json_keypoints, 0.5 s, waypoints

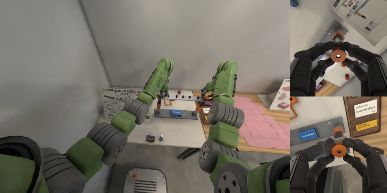R 620 -418 1073, 0 -1 -100, -23 -97 0, 16, tips 18 -16 146, 18 16 146, -18 16 146, -18 -17 146. L 621 -79 1071, 0 0 -100, 81 59 0, 13, tips 18 14 146, 18 -15 147, -18 -15 147, -18 15 147. Base. Camera 112 2 1666, 63 4 -77, 7 -100 0
{"right": {"points": [619.3, -417.8, 1193.4, 623.7, -401.0, 1073.3, 615.6, -435.9, 1073.5], "thumb": [18.4, -15.6, 146.4], "index": [18.4, 16.3, 146.2], "middle": [-18.4, 16.4, 146.3], "ring": [-18.4, -16.6, 146.1]}, "left": {"points": [621.4, -78.4, 1191.2, 634.7, -69.1, 1071.1, 608.2, -88.3, 1071.2], "thumb": [18.2, 13.7, 146.4], "index": [18.4, -15.1, 146.6], "middle": [-18.4, -15.0, 146.6], "ring": [-18.4, 15.1, 146.5]}, "base": [0.0, 0.0, 0.000]}

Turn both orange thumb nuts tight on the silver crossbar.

{"right": {"points": [619.5, -418.4, 1192.8, 622.5, -407.8, 1072.8, 617.3, -430.3, 1072.9], "thumb": [18.4, -10.8, 146.5], "index": [18.4, 9.2, 146.3], "middle": [-18.4, 8.9, 146.4], "ring": [-18.4, -9.6, 146.2]}, "left": {"points": [621.5, -78.6, 1191.2, 629.7, -73.2, 1071.2, 613.4, -84.8, 1071.3], "thumb": [18.2, 4.7, 146.7], "index": [18.4, -6.2, 146.7], "middle": [-18.4, -6.1, 147.0], "ring": [-18.4, 6.1, 146.8]}}
